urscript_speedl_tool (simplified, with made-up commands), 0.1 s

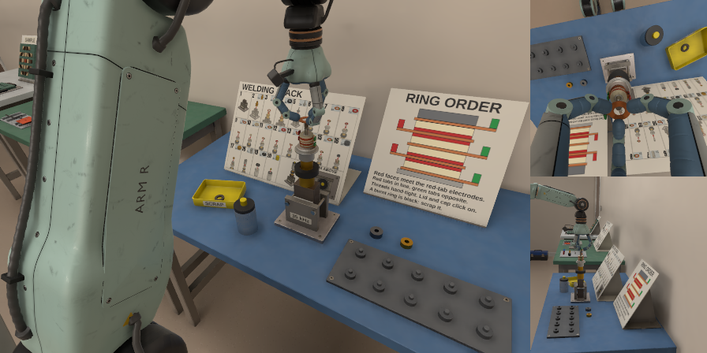R 65 268 587, 0 100 0, -30 0 95, 24, tips 0 -19 132, 18 10 132, -18 11 132. Base. Camera 559, -5 57 82, 100 8 0

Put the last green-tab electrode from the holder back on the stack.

speedl(in_tool([0.003, -0.007, 0.020, 0.00, 0.00, 0.00]), a=5)
rq_move(217)
set_thumb([0.000, 0.000, 0.000])
set_index([0.000, 0.000, 0.000])
set_middle([0.000, 0.000, 0.000])
set_base([0.000, 0.000, 0.00])
